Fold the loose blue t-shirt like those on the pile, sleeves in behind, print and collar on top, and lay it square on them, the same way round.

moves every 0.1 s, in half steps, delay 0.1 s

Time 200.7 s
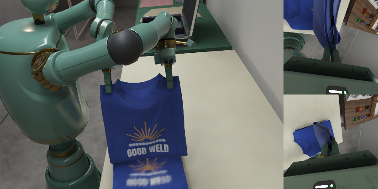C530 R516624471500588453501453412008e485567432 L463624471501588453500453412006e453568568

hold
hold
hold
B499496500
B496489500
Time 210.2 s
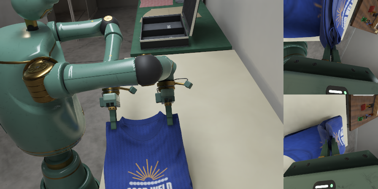C530 R514664473500581442500442419008e498590441 L461664472500581441500441419006e458595573

R499500468 L501500469 B505515500
R499500468 L499500468 B505515500
R498498470 L498498470 B505514500
R498498473 L500498474 B505513500
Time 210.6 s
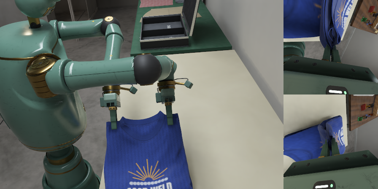C530 R514664473500581442501442419008e497590442 L461664473500581441500441419006e458596574

R500500474 L500500474 B504513499
R499500476 L499500476 B504512499
R497498479 L497498479 B504510500
R499498480498498499500 L499498480 B503509500
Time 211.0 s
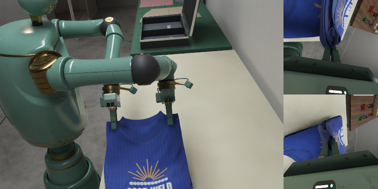C530 R514664473500581442500442419008e496590442 L461664473500581441500441419006e459597574

R499500483 L499498483 B503509500
R499498487500500500500 L499498487 B502507500
R499498490 L499498490 B502505500
R499498490 L499500490 B502504500
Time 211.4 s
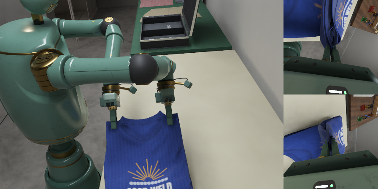C530 R514664473500581441501441419008e495590443 L461664473500581441500441419006e459597574

R500500493 L500500493 B501503500
Le500492493
hold
hold
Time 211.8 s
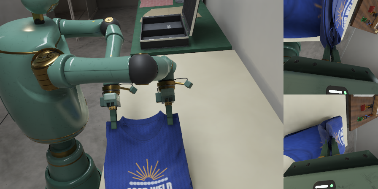C530 R514664473500581441501441419008e494590443 L461664473500581441500441419006e458597574

hold
hold
hold
hold
R498502506 L498502506
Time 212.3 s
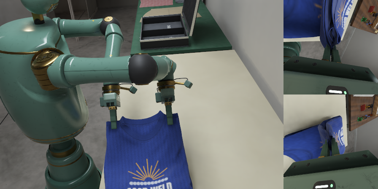C530 R514664473500581441501441419008e494590443 L461664473500581441500441419006e458596574

R499504513498500499500 L499504513497500501500
R500506519496500500500 L498506518
R500508519 L499508521496500500500
R499510521496500500500 L500510522
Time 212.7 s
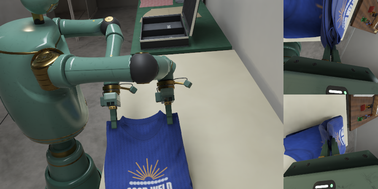C530 R514665476501580440501440420008e495590446 L461665475500580440500440420006e459597577

R499510523496500500500 L499512521496500500500
R501512524496500500500 L498514525494500501500
R498516525496500500500 L500516526494500501500
R498520525493500500500 L498518525493500500500
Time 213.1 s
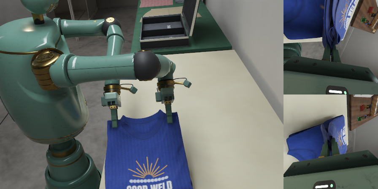C530 R514668480500578437500437422008e497592453 L461668480500578438500438422006e459600583

R499520523493500500500 L498522525493500500500
R500522526494500498500 L498526525493500500500
R498526525494500498500 L499528523493500500500
R499530523493500500500 L499530523493500500500
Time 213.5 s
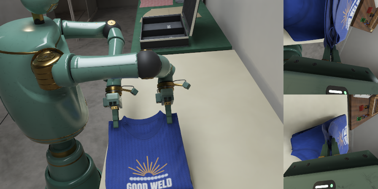C530 R514673486500575434500434425008e498595462 L461673485500575434500434425006e457606590

R499532523493500500500 L499532523491500499500
R499532523493498500500 L499532523491500499500
R499532521491498499500 L498532522491500499500
R498530518491500499500 L499532521491500499500
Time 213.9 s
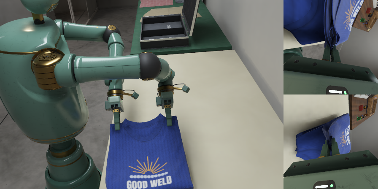C530 R514680491500571429501429429008e498601471 L461680490500571429500429429006e455613596

R500530519493500500500 L500532519490500501500
R500530519491500499500 L500532519490500501500
R498530518491500499500 L499528516491500499500
R499526516491498499500 L497528515491500499500
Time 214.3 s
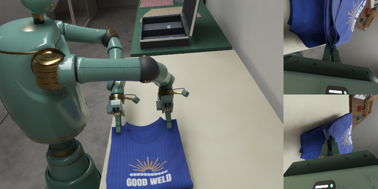C530 R514686494500566425501425434008e496608480 L461686494500566425500425434006e452620601

R500524514491498499500 L499526513490500501500e498500503
R499524513494500498500 L497524512492500502500e508482491
R500524512494500498500 L500522512493500500500e515472481
R499520509493500500500 L499520509493500500500e516470475
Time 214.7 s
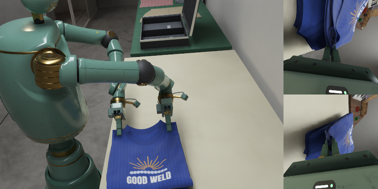C530 R514693498500561421500421439008e492615488 L461693498500561420501420439006e452620602

R499516509493498500500 L499518509494500498500e516472472
R499514509496498500500 L497514508496502500500e510484478
R498512506497500498500 L498512506496500500500e505494489
Le502500494
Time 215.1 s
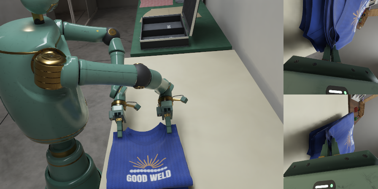C530 R514696500500557418501418443008e489621494 L461697499501557418500418443006e455615597

R499502502
L499502502
hold
hold
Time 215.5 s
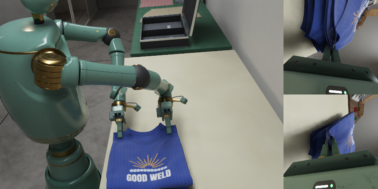C530 R514698500501556417500417444008e488622495 L461698500501556417500417444006e455615596

L499500502
hold
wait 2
R500498500499500502518 L499500502500500500520
R500496500 L499498502
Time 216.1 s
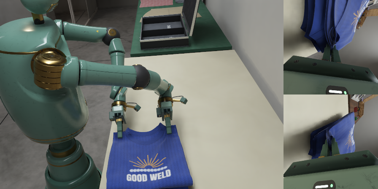C530 R514698500501556417500417444010e488622495 L461697500501555417500417445011e455615596

hold
R502498501 L500500500
R500498500
R499498502 L500500500
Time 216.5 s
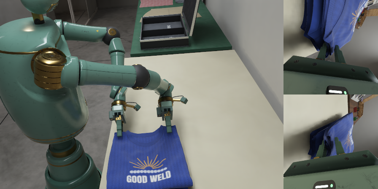C530 R514697501500556417500417444026e488622495 L461697500501555417501417445025e455615597

R498496506 L500498504
R500494512 L501496510503500499503
R500492514 L501494517503500499503
R498492518501500498503 L499494521
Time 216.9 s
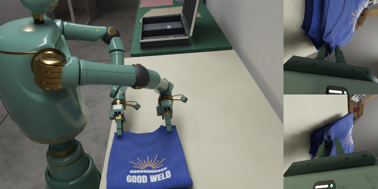C530 R514697502500556417500417444026e487622496 L461696502501556417500417444028e455614597

R499490521 L498490522e499486516
R499488523 L499488523e498484518
R500488526 L500488526e498482518
R499488528502500501500 L498488525e499480516
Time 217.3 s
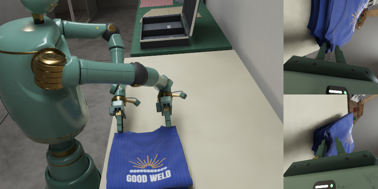C530 R514694507501556417500417444029e486622500 L461695507501556417500417444028e454611601

R499488528 L498486525e499478516
R499486528500500500503 L500488526502502501503e499478516
R497488527 L498488525e497480515
R498488525 L498488525e496482517
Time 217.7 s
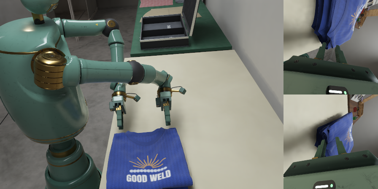C530 R514692512500557418500418443032e483622505 L461692512500557418500418443031e454607605

R499490521 L498490522e497482515
R500492519503500499500 L500492519e498484511
R499492516 L500492514e497486512
R500492512 L499494513501500498500e496492509
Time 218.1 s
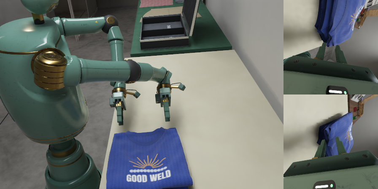C530 R514690518500558418500418442032e479623510 L461690517500557418500418443031e453603608

R500496507 Le498496506
hold
hold
hold
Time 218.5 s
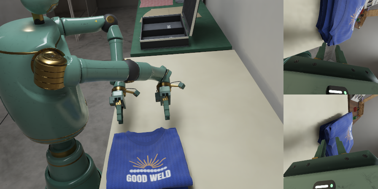C530 R514689519500558418500418442032e478623512 L461690519501557418500418443031e453602610

R499492502503500499503 L499492502502500501504
R498484506504500500507 L498484506504500500508
R500478507507500500500 L500478507507500500500
R499476509507500500505 L499474509509500501505
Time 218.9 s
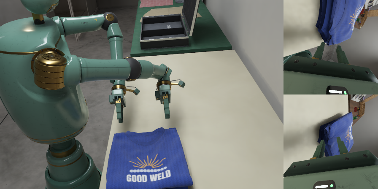C530 R514687520500559420500420441039e480621510 L461687520500559419500419441039e453600610

R499472509509500501500 L499472509510500499500
R499468509512500500507 L497468508512500500506
R498464506512500500500 L498464506512500500500
R499462502512500500507 L499462502512500500508
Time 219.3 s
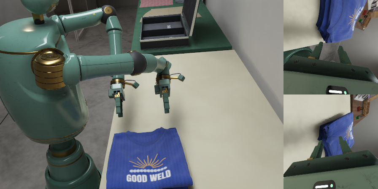C530 R514681522501565424500424435051e485613506 L461681522501565424501424435050e452592611

R500460500512502500500 L500460500512500500500
R500458500514502500507 L498456499514500500507
R499456497514500500500 L498456496514502500500
R498456496513500501508 L499456494512502500508
